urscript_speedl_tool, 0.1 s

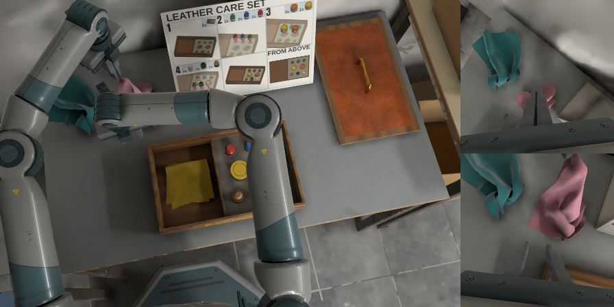R -273 1211 427, -3 99 10, 94 0 33, 41. L -311 1125 584, 0 100 0, 56 0 83, 2. Base. Camera 1264, 1 95 30, 100 -1 0

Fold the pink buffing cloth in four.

speedl(in_tool([-0.023, -0.012, -0.022, -0.03, 0.13, 0.05]), a=5) # right
rq_move(167) # right
speedl(in_tool([0.011, -0.016, -0.072, 0.00, 0.00, 0.03]), a=5) # left
rq_move(253) # left
set_base([0.000, 0.000, 0.00])
